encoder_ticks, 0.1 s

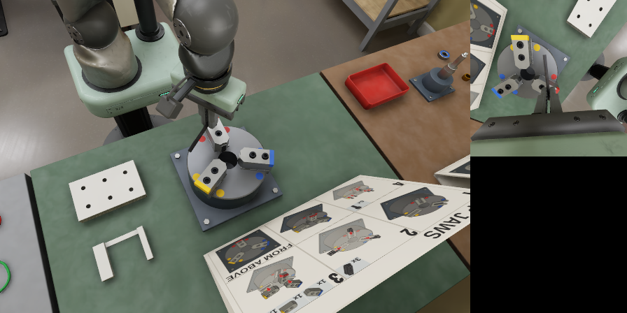R joints -32 4 -15 111 4 65 71, 422 130 166, -2 4 -100, -82 -57 -1, 5. Torso joints 430. Base. Camera 692 3 618, -36 27 -89, 45 89 9
1688,2092,1880,3315,2089,2790,2853,5,430,0,0,2048

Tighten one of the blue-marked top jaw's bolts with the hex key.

1694,2122,1888,3259,2089,2819,2755,0,430,0,0,2048
